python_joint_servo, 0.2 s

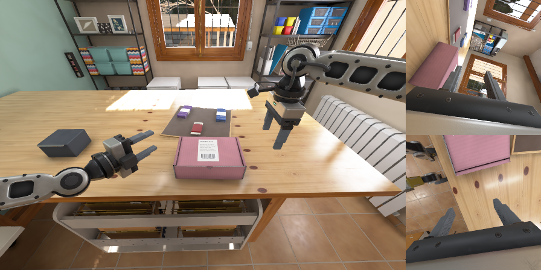R joints 103 45 -94 95 -81 94 -39, 468 -214 180, 0 0 -100, 100 -2 0, 84. L joints 78 74 -109 125 120 26 -133, 476 171 149, 80 -59 -10, 12 0 99, 50. Torso joints 483. Base. Head 0 38. Camera 126 0 449, 79 0 -62, 0 -100 0
right.servo_j([1.798, 0.792, -1.649, 1.660, -1.405, 1.642, -0.683])
right.gripper.move(0.084)
left.servo_j([1.357, 1.284, -1.908, 2.181, 2.087, 0.455, -2.316])
left.gripper.move(0.050)
torso.move(0.483)
base.move(0.000, 0.000, 0.000)
head.move(0.000, 0.664)

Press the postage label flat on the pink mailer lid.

finish()
